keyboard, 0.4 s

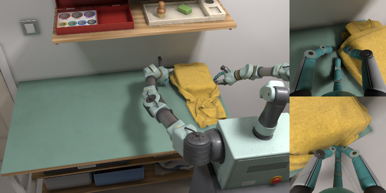R 442 1190 1347, -61 66 43, 65 12 75, 0, tips 0 -7 148, 6 4 148, -8 6 148. L 150 1178 1383, 44 62 65, 77 -64 9, 34, tips 0 25 147, 22 -13 146, -22 -13 147. Base. Camera 1993, 1 70 71, 100 -1 0

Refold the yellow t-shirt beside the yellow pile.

R> d4 r8 w1 k1 e2 j1 z40 thumb 0 2 -2 index -2 -1 -3 middle 2 -1 -3
